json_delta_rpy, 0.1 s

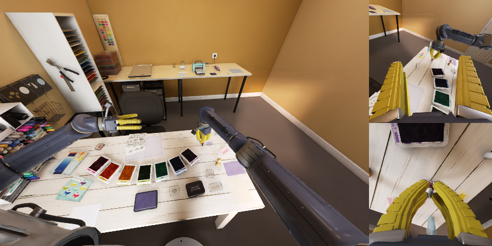R 707 26 61, -3 4 -100, 70 71 1, 6. L 548 363 314, 59 -78 -21, -70 -62 35, 110. Camera 102 18 734, 74 16 -65, 21 -98 0

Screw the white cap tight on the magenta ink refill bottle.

{"right": {"position": {"x": 2.1, "y": 0.7, "z": 0.1}, "rotation": {"roll": 0.0, "pitch": 0.0, "yaw": -6.0}, "grip": 0.00}, "left": {"position": {"x": 0.0, "y": -0.1, "z": 0.0}}}
